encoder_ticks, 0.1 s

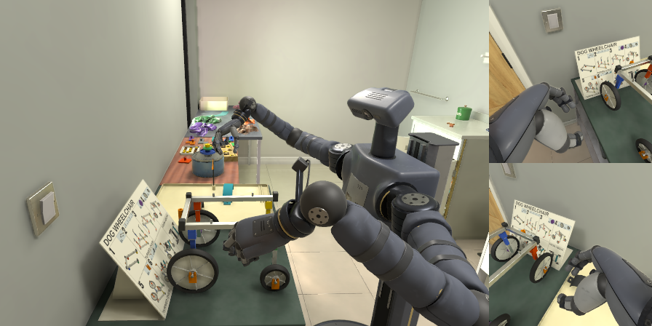R joints 82 74 -48 99 103 -79 32, 511 -330 1126, -4 50 -87, 100 9 0, 42, tips 15 18 124, 24 76 126, 6 75 125, -10 41 66, -22 39 59. L joints 79 74 -44 99 103 -80 32, 508 332 1126, -5 -50 -86, -100 9 0, 43, tips 14 -18 124, 23 -75 125, 6 -75 125, -10 -40 66, -21 -39 60. Torso joints 614. Base. Camera 596 889 1523, -12 -93 -35, -99 12 1
2977,2892,1504,3172,3225,1151,2415,42,15,18,124,24,76,126,6,75,125,-10,41,66,-22,39,59,2946,2890,1546,3174,3221,1138,2415,43,14,-18,124,23,-75,125,6,-75,125,-10,-40,66,-21,-39,60,614,0,0,2048

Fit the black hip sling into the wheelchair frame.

2976,2893,1504,3171,3225,1152,2413,42,15,19,124,24,75,126,6,76,125,-10,41,66,-21,39,59,2947,2889,1546,3175,3220,1137,2417,42,15,-17,124,24,-75,125,6,-75,125,-10,-40,66,-22,-39,59,614,7,0,2105
